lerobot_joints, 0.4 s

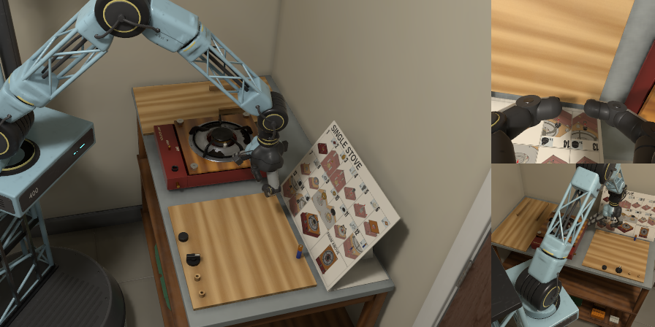R joints -19 38 8 97 -2 44 -111, 690 305 137, -2 6 -100, -73 68 5, 25, tips 0 -25 158, 30 124 157, 0 23 160, -30 120 161. Torso joints 482. Base. Camera 999 -851 1247, -23 72 -65, 93 37 8
{"j1.pos": -18.9, "j2.pos": 38.1, "j3.pos": 7.6, "j4.pos": 97.2, "j5.pos": -1.5, "j6.pos": 44.2, "j7.pos": -110.9, "grip.pos": 17, "thumb_x.pos": 0.0, "thumb_y.pos": -25.5, "thumb_z.pos": 157.7, "index_x.pos": 30.3, "index_y.pos": 124.3, "index_z.pos": 157.1, "middle_x.pos": 0.0, "middle_y.pos": 23.1, "middle_z.pos": 160.0, "ring_x.pos": -30.3, "ring_y.pos": 119.8, "ring_z.pos": 161.2, "t1.pos": 482.4, "forward.pos": 0.0, "left.pos": 0.0, "turn_left.pos": 0.0}

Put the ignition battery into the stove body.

{"j1.pos": -15.7, "j2.pos": 41.3, "j3.pos": 8.2, "j4.pos": 91.6, "j5.pos": -4.2, "j6.pos": 47.3, "j7.pos": -117.2, "grip.pos": 17, "thumb_x.pos": 0.0, "thumb_y.pos": -25.6, "thumb_z.pos": 157.6, "index_x.pos": 30.3, "index_y.pos": 125.4, "index_z.pos": 156.7, "middle_x.pos": 0.0, "middle_y.pos": 23.5, "middle_z.pos": 160.2, "ring_x.pos": -30.3, "ring_y.pos": 122.0, "ring_z.pos": 159.0, "t1.pos": 482.4, "forward.pos": 0.0, "left.pos": 0.1, "turn_left.pos": 0.0}
